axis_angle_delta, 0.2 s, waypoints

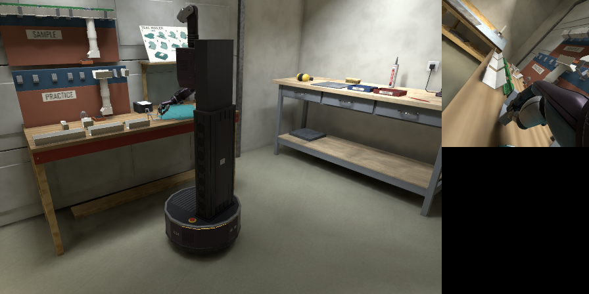R 424 -57 795, 22 32 -92, 52 76 39, 0, tips 13 34 103, 20 43 106, 5 44 104, -8 34 51, -18 33 46. Base. Camera -1123 1255 1301, 57 -74 -36, -79 -61 1

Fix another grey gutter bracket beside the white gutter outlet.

position: 3.0 -0.2 7.0; rotation: 0.01 0.00 -1.00 9.0; thumb: 0.9 4.3 -3.6; index: -0.8 -2.8 -1.8; middle: -0.2 -2.3 -1.7; ring: 0.0 0.0 -0.2; little: 0.0 0.0 -0.2
base: 0.0 0.0 0.0
